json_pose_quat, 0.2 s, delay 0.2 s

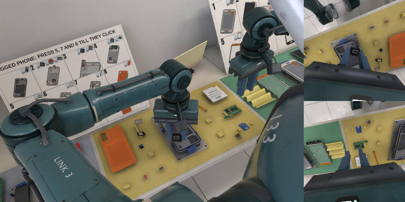R 381 -212 931, 0 0 -100, 0 100 0, 26. L 380 34 886, -4 5 -100, 60 80 2, 27. Base. Camera 39 223 1422, 66 -26 -70, -47 -87 -13
{"right": {"position": [0.381, -0.212, 0.931], "rotation": [0.002, 0.000, -1.000, -0.001], "gripper": 0.026}, "left": {"position": [0.380, 0.034, 0.886], "rotation": [0.027, -0.315, -0.949, -0.020], "gripper": 0.027}, "base": [0.000, 0.000, 0.000]}

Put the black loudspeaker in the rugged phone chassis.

{"right": {"rotation": [0.001, 0.000, -1.000, -0.001]}, "left": {"position": [0.375, 0.012, 0.885], "rotation": [0.011, -0.177, -0.984, -0.010], "gripper": 0.025}}
